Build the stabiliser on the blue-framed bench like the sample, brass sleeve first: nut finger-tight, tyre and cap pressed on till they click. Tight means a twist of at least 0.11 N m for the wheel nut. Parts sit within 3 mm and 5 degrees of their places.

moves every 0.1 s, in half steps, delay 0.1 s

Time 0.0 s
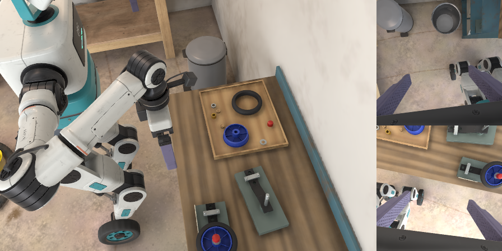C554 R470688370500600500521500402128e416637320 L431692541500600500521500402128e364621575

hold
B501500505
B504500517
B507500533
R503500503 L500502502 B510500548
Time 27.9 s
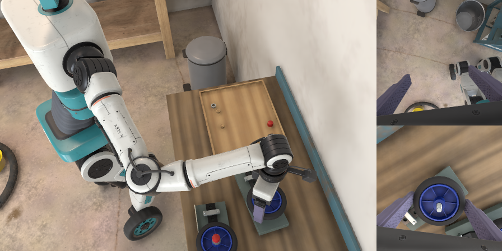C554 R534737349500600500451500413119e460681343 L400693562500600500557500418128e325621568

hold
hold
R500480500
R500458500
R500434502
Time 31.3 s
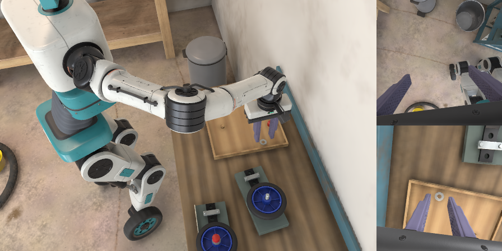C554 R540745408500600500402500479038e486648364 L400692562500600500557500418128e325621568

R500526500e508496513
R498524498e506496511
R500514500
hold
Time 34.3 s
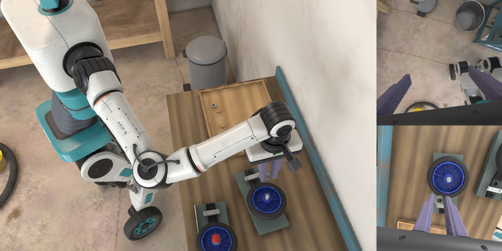C554 R535722358500600501402501479022e465678345 L400692562500600500557500418128e325621568

R493500449
R496502473
hold
R500500498
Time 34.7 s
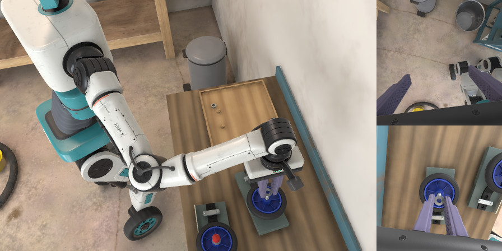C554 R534722349500600500402500479022e463679344 L400692562500600500557500418128e325621568

hold
hold
R500508500
R502518500
R500520500
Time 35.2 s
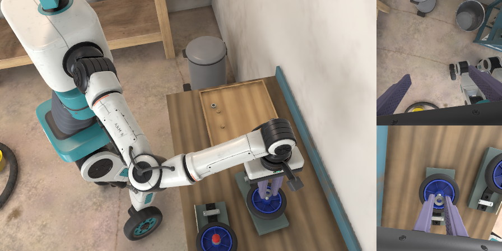C554 R534723348500600500402500479022e463679344 L400692562500600500557500418128e325621568

R500516500
R500516500
R500518500
R500522500
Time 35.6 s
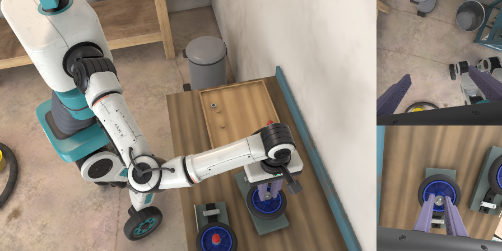C554 R534727348500600500402500479022e462680344 L400692562500600500557500418128e325621568

R500522500
R500512500
hold
hold
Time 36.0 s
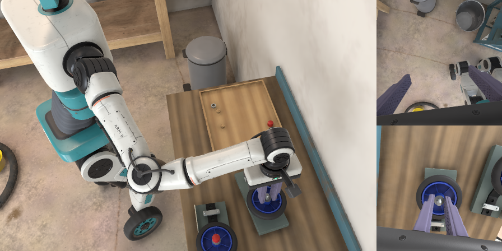C554 R534730348500600500402500479022e461681344 L400692562500600500557500418128e325621568

R500500500500500500515
R500500500500500500514
hold
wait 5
R500482500
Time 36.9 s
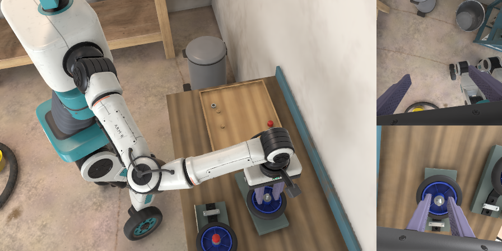C554 R534730348500600500402500479036e461681344 L400692562500600500557500418128e325621568

R499462504
R493448523e503476494
R485448548500498500487e501478494
R477470572500488500500e495484493
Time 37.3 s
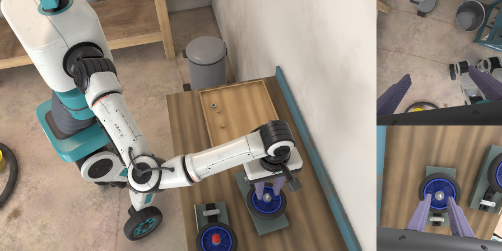C554 R533723350500600500402500479036e462678343 L400693562500600500557500418128e325621568

R471494587500478502500e495492495
R468512594500478502500e496498497
R468516598502480500500
R467518600504482501500
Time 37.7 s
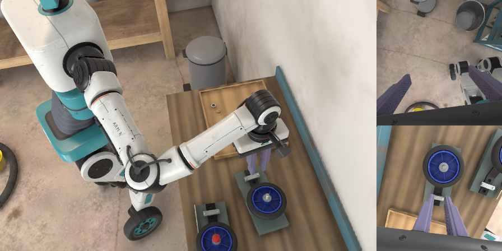C554 R528720368501600499406500467023e461676343 L400692562500600500557500418128e325621568

R467516600504482503500
R468516598502482502500
R469516599502482500500
R469516601502482500500
